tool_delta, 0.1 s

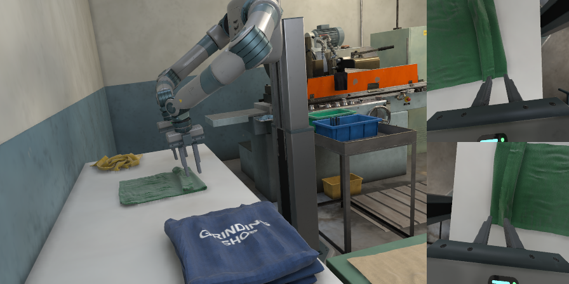R -188 384 1427, 13 99 -8, -96 10 -27, 33. L -120 386 1192, 7 99 12, 97 -10 24, 34. Base. Camera 1287, -3 23 97, 99 11 0

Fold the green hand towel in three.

R496485527490500498500 L502518527509501499500 B500500500
